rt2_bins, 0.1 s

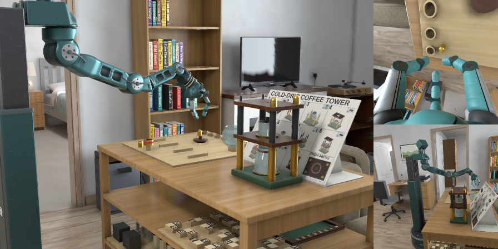R 763 94 930, 25 8 -97, -86 48 -18, 32, tips 0 -24 153, 21 12 152, -21 12 152. Base. Camera -478 -1707 1273, 54 82 -18, 84 -55 -1

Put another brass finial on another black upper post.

0 128 128 121 128 128 128 200 128 128 128 128 128 128 128 128 128 128 128 128
